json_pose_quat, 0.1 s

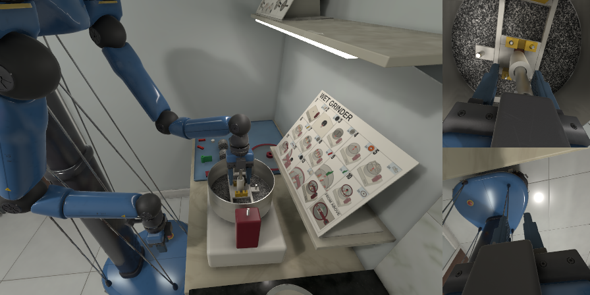R 204 -216 38, 0 0 -100, 0 -100 0, 26. L 503 -78 194, -1 -18 -98, -100 3 1, 55. Base. Camera 409 -620 758, 4 80 -59, 100 -8 -4
{"right": {"position": [0.204, -0.216, 0.038], "rotation": [0.001, 1.000, -0.001, -0.002], "gripper": 0.026}, "left": {"position": [0.503, -0.078, 0.194], "rotation": [0.067, 0.695, -0.713, 0.060], "gripper": 0.055}, "base": [0.000, 0.000, 0.000]}

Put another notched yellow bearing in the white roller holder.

{"right": {"position": [0.204, -0.216, 0.039]}, "left": {"position": [0.503, -0.077, 0.191], "rotation": [0.066, 0.696, -0.713, 0.056], "gripper": 0.060}}
